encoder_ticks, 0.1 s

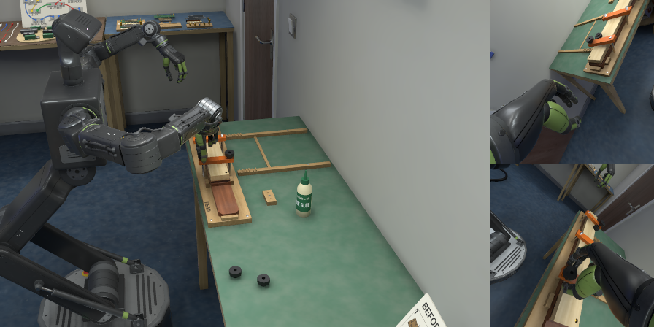R joints 107 59 -101 110 123 -62 -43, 404 -163 102, 0 -1 -100, 3 100 -1, 37, tips 15 21 124, 24 73 125, 6 73 125, -10 40 66, -21 39 59. L joints 123 97 -100 106 108 -79 -23, 370 438 152, 0 0 -100, -82 57 0, 26, tips 15 -26 124, 24 -67 126, 6 -67 126, -10 -40 66, -21 -39 59. Torso joints 337. Base. Camera 235 -1685 916, 17 86 -48, 98 -20 0
3268,2717,896,3304,3452,1343,1554,37,15,21,124,24,73,125,6,73,125,-10,40,66,-21,39,59,3453,3154,910,3255,3274,1144,1781,26,15,-26,124,24,-67,126,6,-67,126,-10,-40,66,-21,-39,59,337,0,0,2048

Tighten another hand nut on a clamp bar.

3209,2626,950,3175,3557,1153,1232,37,15,20,124,24,72,125,6,73,125,-10,40,65,-21,39,59,3453,3154,911,3255,3274,1143,1781,27,15,-26,124,24,-67,126,6,-68,126,-10,-41,66,-21,-39,59,336,0,0,2048
